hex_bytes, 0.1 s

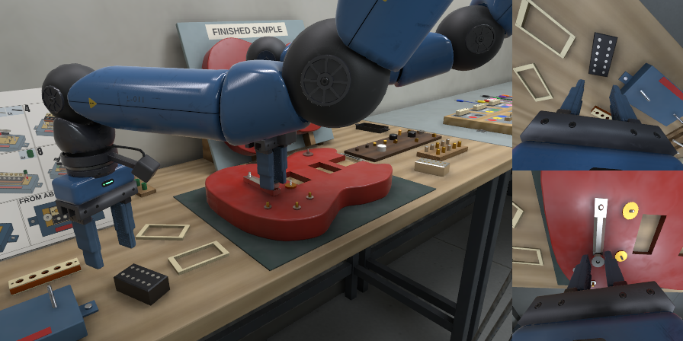R 20 262 651, 1 100 0, 65 0 76, 28. L -227 281 459, 0 100 0, -50 0 -86, 48. Base. Camera 340, -2 35 94, 100 5 0

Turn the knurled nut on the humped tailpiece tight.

7FC7FD8037F87FF6B2B438008008008008008007DE800800800
